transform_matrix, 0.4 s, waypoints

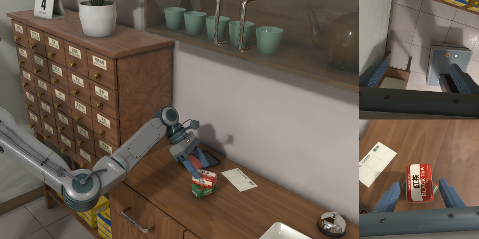R 517 -763 93, 11 -63 -77, -98 -18 0, 68. L 450 377 194, 0 0 -100, 0 -100 0, 110. Camera -386 -1287 797, 74 50 -45, 57 -82 3
right matrix: 0.140 -0.984 0.113 0.517 -0.753 -0.180 -0.633 -0.763 0.643 0.004 -0.766 0.093; gripper: 0.068
left matrix: 1.000 0.000 -0.001 0.450 0.000 -1.000 0.000 0.377 -0.001 0.000 -1.000 0.194; gripper: 0.110

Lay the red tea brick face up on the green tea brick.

right matrix: 0.141 -0.984 0.113 0.512 -0.752 -0.180 -0.634 -0.736 0.644 0.004 -0.765 0.158; gripper: 0.110
left matrix: 1.000 0.000 0.000 0.450 0.000 -1.000 -0.001 0.377 0.000 0.001 -1.000 0.194
